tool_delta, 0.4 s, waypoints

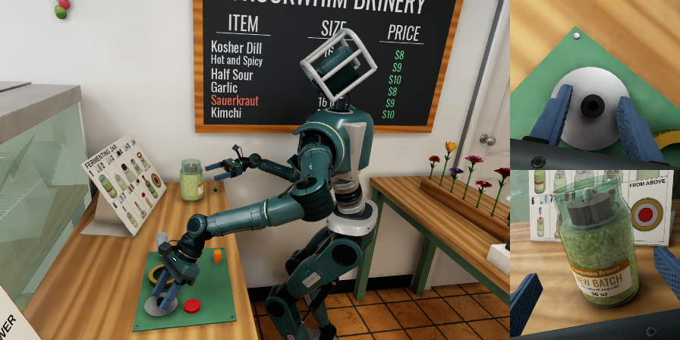R -164 546 1375, -88 15 -45, -45 0 89, 110. L -213 622 680, -46 81 -35, -61 0 79, 44. Base. Camera 1454, 2 36 93, 100 -5 0

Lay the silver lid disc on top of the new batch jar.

R500500500 L499500501500500500460 B500500500
